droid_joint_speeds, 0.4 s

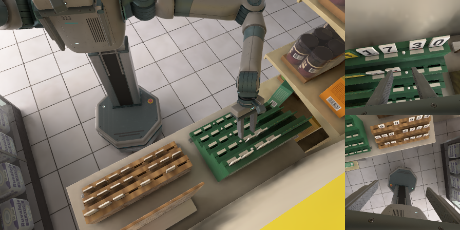R joints 133 10 -80 101 -44 96 -82, 357 53 643, 0 0 -100, 0 -100 0, 128. L joints 69 84 -74 106 68 -67 47, 576 612 264, 41 15 -90, 35 -94 0, 51. Torso joints 829. Base. Camera 867 236 1150, -42 7 -90, 14 99 1

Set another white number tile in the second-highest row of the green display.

[0.00, 0.00, 0.00, 0.00, 0.00, 0.00, 0.00, 0.00, -0.04, -0.34, 0.03, 0.28, -0.27, -0.30, 0.56, 0.60, 0.000, 0.000, 0.000, 0.000]
